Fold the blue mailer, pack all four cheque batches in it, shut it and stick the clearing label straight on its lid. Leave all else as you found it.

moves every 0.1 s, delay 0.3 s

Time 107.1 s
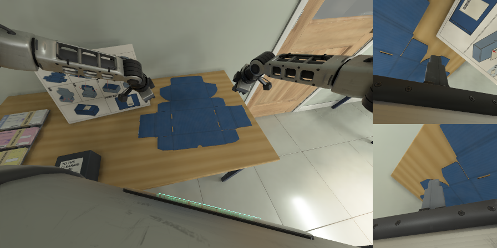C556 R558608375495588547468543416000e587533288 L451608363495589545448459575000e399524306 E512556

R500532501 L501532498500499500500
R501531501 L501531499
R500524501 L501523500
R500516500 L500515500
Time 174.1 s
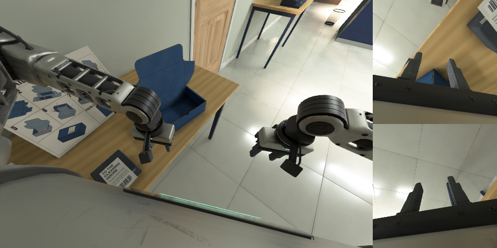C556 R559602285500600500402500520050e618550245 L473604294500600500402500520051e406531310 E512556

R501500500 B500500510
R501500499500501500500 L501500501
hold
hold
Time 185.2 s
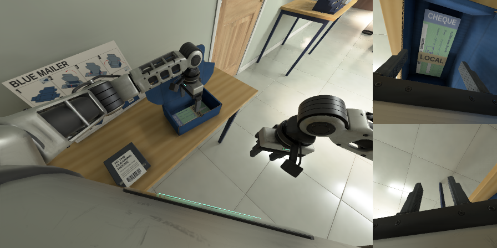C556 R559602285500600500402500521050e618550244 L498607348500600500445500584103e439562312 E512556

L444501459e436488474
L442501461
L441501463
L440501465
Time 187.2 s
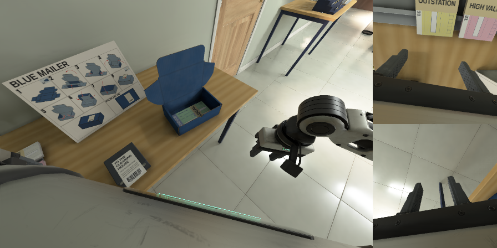C556 R559602285500600500402500521050e618550244 L377608264500600500443500582103e380487238 E512556

L479526476499495500500
L490518489499498500500
L497506497
hold
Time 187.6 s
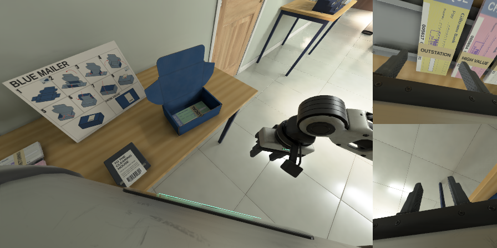C556 R559602285500600500402500521050e619550244 L361615246500600501433500574103e380493224 E512556

L500500500
L501500502
L508500512500499500500
L515500520
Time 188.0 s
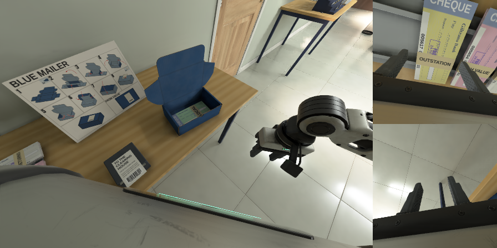C556 R559602285500600500402500521050e618550244 L359618244500600500432500573103e378497223 E512556

L512500515
hold
hold
L500500500
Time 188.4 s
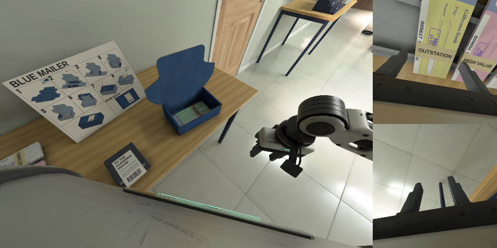C556 R559602285500600500402500521050e618550244 L363618249500600500431500573103e377496229 E512556

L498500499
L488500489
L478500479
L485500484
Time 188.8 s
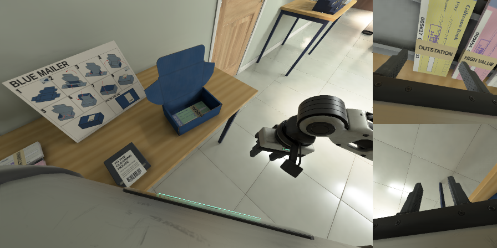C556 R559602285500600500402500521050e618550244 L364618250500600500431500573103e377495230 E512556

L495500495
hold
L500500500
L500502500
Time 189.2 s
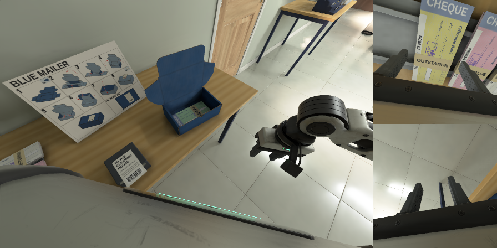C556 R559602285500600500402500521050e619550245 L357618244500600500431500573103e378498222 E512556

L501510501
L501519501
L500524501
L500524501
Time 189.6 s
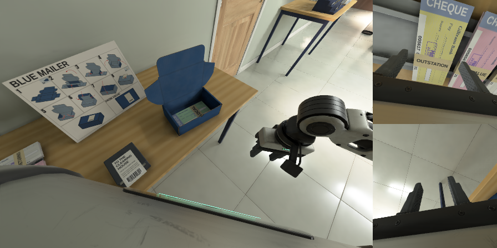C556 R559602285500600500402500521050e618550244 L357619244500600500431500573103e378498222 E512556

L500514500
L500504500
hold
hold
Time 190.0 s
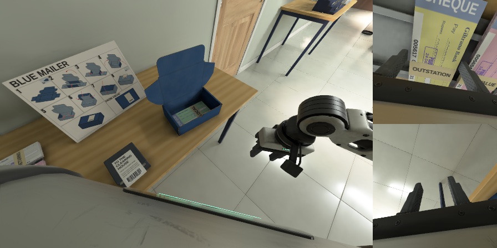C556 R559602285500600500402500521050e619550244 L358629245500600500431500573103e374505227 E512556

L500500500500500500460
L500500500500500500460
L500500499500500500460
L500500500500500500490
L501497500500501500490
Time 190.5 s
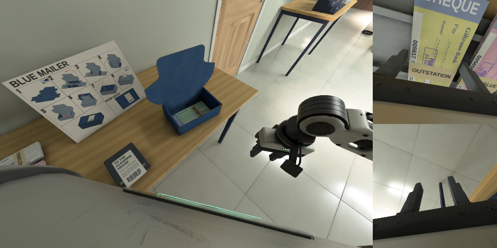C556 R559602285500600500402500521050e619550244 L358629245500600500431500573103e373506228 E512556

L503482502500507500490
L506466506500513500500e513473490
L517461516500512500500e514467500
L528466527500507500500e512468512
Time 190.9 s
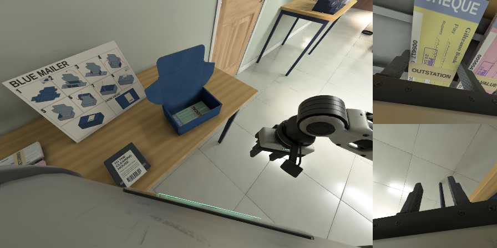C556 R559602285500600500402500521050e619550244 L358628245500600500433500574092e374505228 E512556

L537474537500503500500
L543480543
L546486548
L546491550e495504521
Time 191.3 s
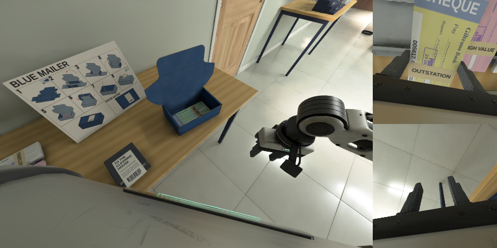C556 R559602285500600500402500521050e618550244 L367613254499600500444500583092e379492228 E512556

L546495551
L546496550
L549496547
L552497543
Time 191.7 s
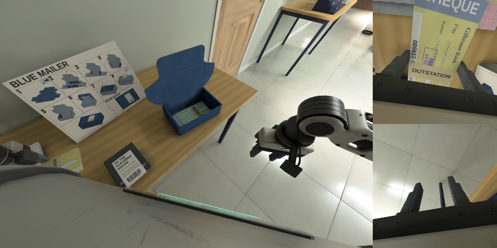C556 R559602285500600500402500521050e618551244 L387607274499600499445500584092e380487241 E512556

L555498537
L558499532
L560499527
L561499524
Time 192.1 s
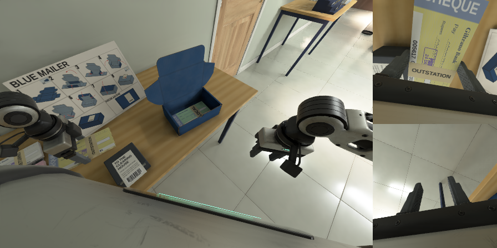C556 R559602285500600500402500521050e618550244 L409606294499600500445500583092e373502251 E512556

L562500524e525579549
L563501526
L562501529
L561502531
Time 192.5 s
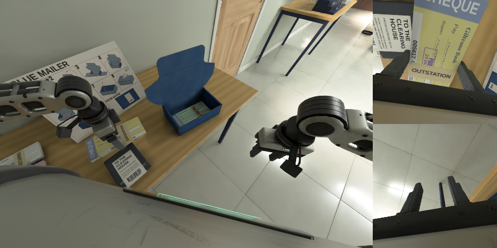C556 R559602285500600500402500521050e619550244 L435605306500600500444500583092e372535268 E512556

L559503534
L557503537
L554503539
L552503539
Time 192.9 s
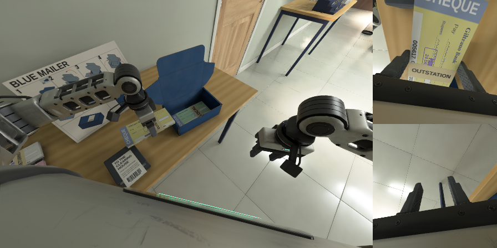C556 R559602285500600500402500521050e619550244 L462606319499600500444500583092e393560291 E512556

L548503540
L545502541
L544502541
L541502539
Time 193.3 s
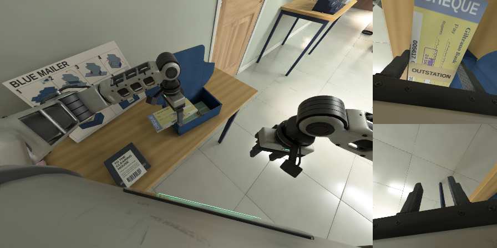C556 R559602285500600500402500521050e618550244 L485608336499600499444500583092e419565305 E512556

L526502525
L509501510
hold
hold
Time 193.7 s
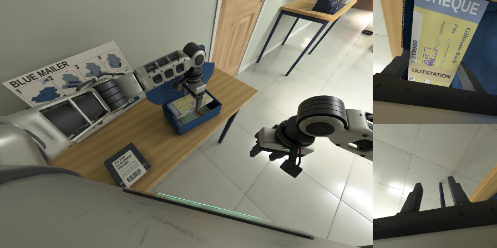C556 R559602285500600500402500521050e618550244 L504608353499600499444500583092e443561312 E512556

L500500500
hold
L500505500
L500516500
L500525500
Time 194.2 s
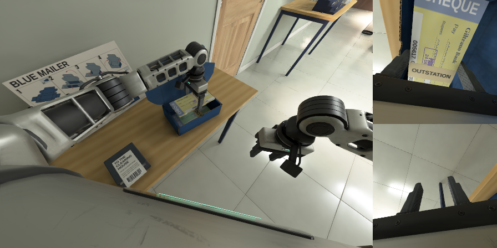C556 R559602285500600500402500521050e618550244 L504609354500600500445500583092e446560313 E512556

L500528500
L500527500
L500527500
L500525500
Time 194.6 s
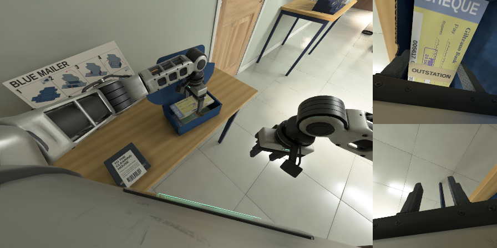C556 R559602285500600500402500521050e618550244 L504615354500600500445500583092e446562312 E512556

L500520500e502504497
L500513500e501501499
L500505500
hold
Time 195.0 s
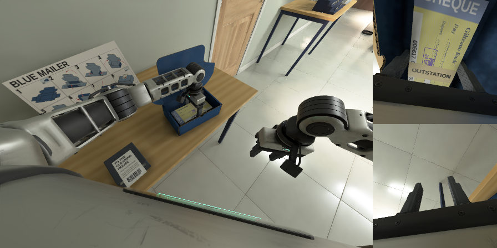C556 R559602285500600500402500521050e618550244 L504627354500600500445500583092e448566309 E512556

hold
L500500500
L500500500500500500511
hold
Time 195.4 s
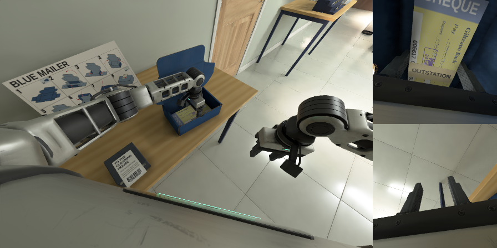C556 R559602285500600500402500521050e619550244 L504631354500600500445500583092e449566309 E512556

hold
hold
L500489500
L500465500
L498449498
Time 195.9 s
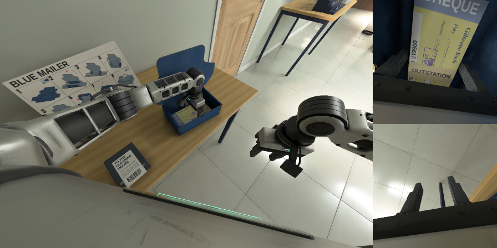C556 R559602285500600500402500521050e618550244 L504631354500600500445500583103e449566309 E512556

L492449493
L481461485
L467477474
L455490465
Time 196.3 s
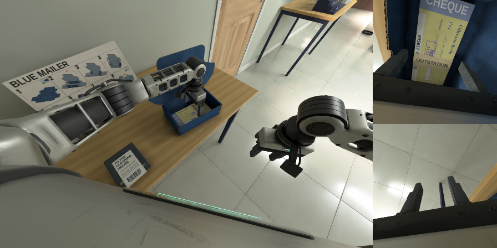C556 R559602285500600500402500521050e618550244 L504618354500600500445500583103e446563311 E512556

L448497459e440506482
L445499458499500500500
L444500459
L443501460
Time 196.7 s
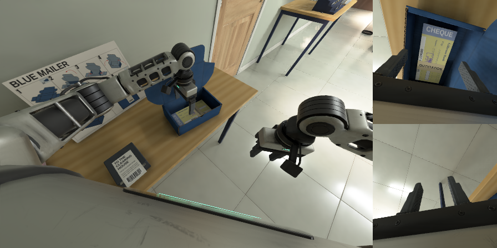C556 R559602285500600500402500521050e619550244 L491606343500600501445499583103e428563309 E512556

L441501463
L440501465
L439501467
L438501469
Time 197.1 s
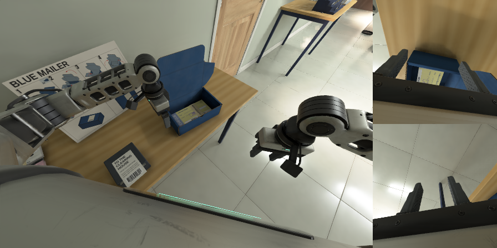C556 R559602285500600500402500521050e619550244 L467605326500600501445499583103e401562297 E512556

L437501470
L438500471
L438500471
L437501472e501425458
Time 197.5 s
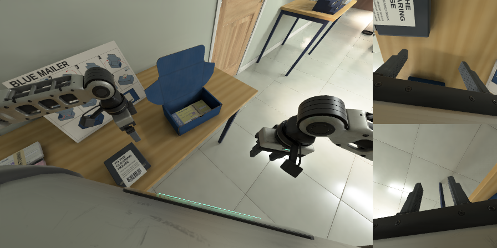C556 R559602285500600500402500521050e619550244 L440605311500600501445500583103e377546276 E512556

L437501473e509439462
L436501474e513452468
L436502474e513464475
L436502475e510477480
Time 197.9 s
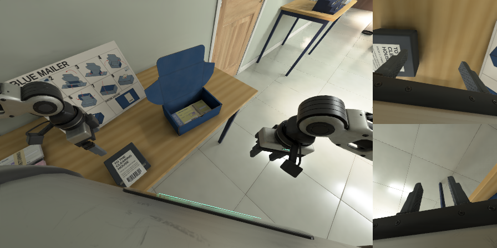C556 R559602285500600500402500521050e618550244 L413606299500600500445500584103e370511256 E512556

L436503475e506488481
L437505474500499500500
L438506472500497501500
L439507470500495501500
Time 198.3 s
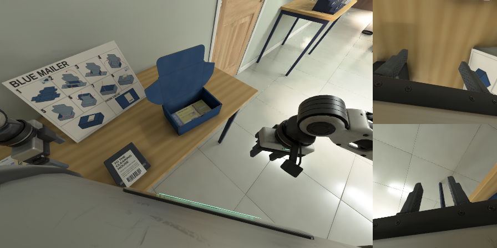C556 R559602285500600500402500521050e618550244 L385607287500600500444500583103e375494244 E512556

L442509467499492500500
L450515470499491500500
L464524478500493501500
L479524487500496501500
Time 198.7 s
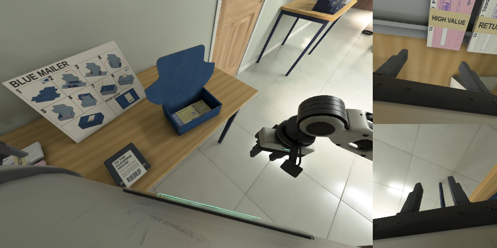C556 R559602285500600500402500521050e618550244 L357609275500600501440500580103e375496235 E512556

L491512495
L498502499
L501500500
hold
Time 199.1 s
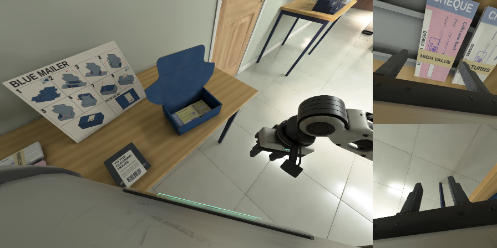C556 R559602285500600500402500521050e619550244 L341618265500600500432500573103e372506233 E512556

hold
L498510501500502500500
L495520502500503500500
L496525503
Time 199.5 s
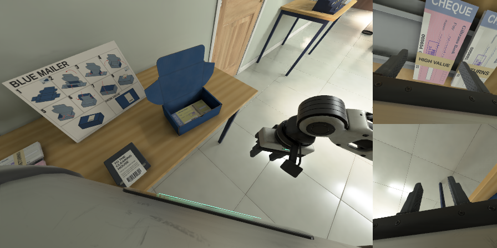C556 R559602285500600500402500521050e619550244 L340618264500600500432500573103e372506233 E512556

L498523501500501500500
L500514500
hold
hold
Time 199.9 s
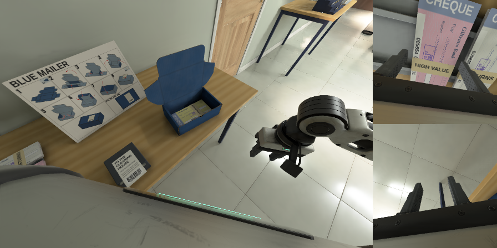C556 R559602285500600500402500521050e619550244 L339626265500600500434500575103e370512236 E512556

hold
L500500500500500500460
L500500500500500500460
L500500500500500500460
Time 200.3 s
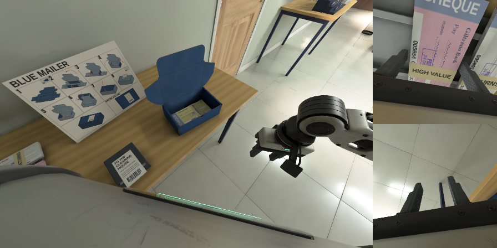C556 R559602285500600500402500521050e618550244 L339629265500600500434500575103e369515238 E512556

L500500500500500500490
L502491501500503500490
L504475502500508500490
L512465506500509500500
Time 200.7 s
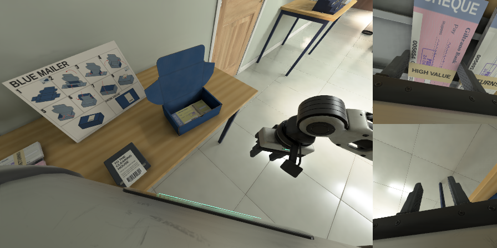C556 R559602285500600500402500521050e619550244 L339629265500600500434500575091e369515238 E512556

L524465513500507500500
L536471520500505500500
L546477525
L553482528
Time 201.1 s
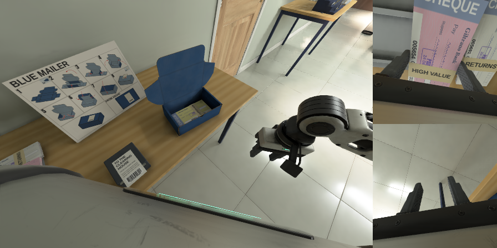C556 R559602285500600500402500521050e619550244 L343618268500600500442500582092e371508234 E512556

L557487527
L559491526
L560494525
L560496524
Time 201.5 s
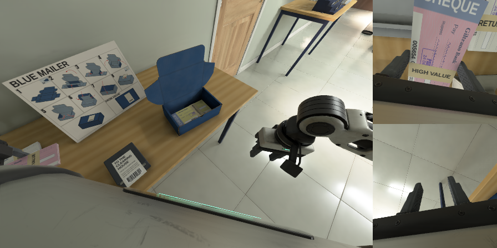C556 R559602285500600500402500521050e618550244 L364609278499600500445500584092e375497236 E512556

L561497523
L561497523
L561498523
L561499523
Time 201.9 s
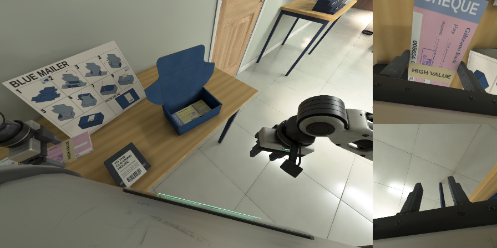C556 R559602285500600500402500521050e618550244 L390606289499600500445500584092e375495245 E512556

L561499523
L561499522500500499500
L560500522
L560500523e529580547
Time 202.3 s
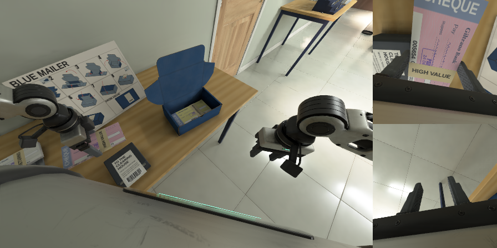C556 R559602285500600500402500521050e619550244 L417605299499600500445500583092e371511256 E512556

L560500525e542568550
L559501528
L558502530
L556503533
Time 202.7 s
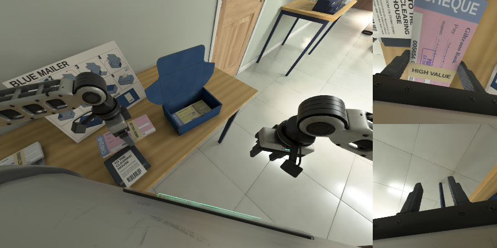C556 R559602285500600500402500521050e619550244 L443605309500600500445500583092e376545275 E512556

L554503535
L551503536
L549503537
L546503538
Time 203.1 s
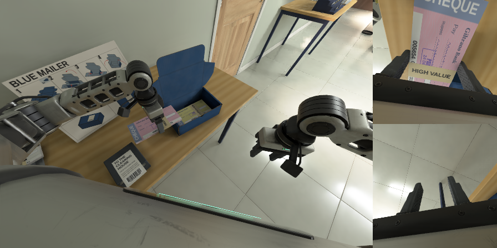C556 R559602285500600500402500521050e618550244 L468606323500600500445500583092e400564295 E512556

L543502538
L541502539
L541502539
L531502530
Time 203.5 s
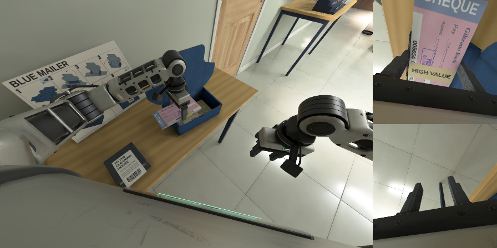C556 R559602285500600500402500521050e618550244 L489608340499600499445500583092e424566306 E512556

L515500515
hold
hold
L499501500
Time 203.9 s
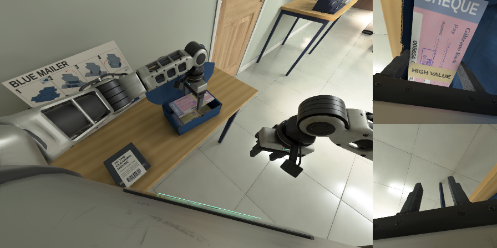C556 R559602285500600500402500521050e618550244 L504608353499600499445500583092e445561312 E512556

hold
hold
L500501500
hold
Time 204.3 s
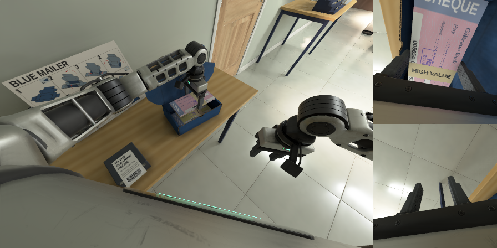C556 R559602285500600500402500521050e618550244 L504608354500600500445500583092e446560312 E512556

L500500500
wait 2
L500514500
L500530500
L500536500
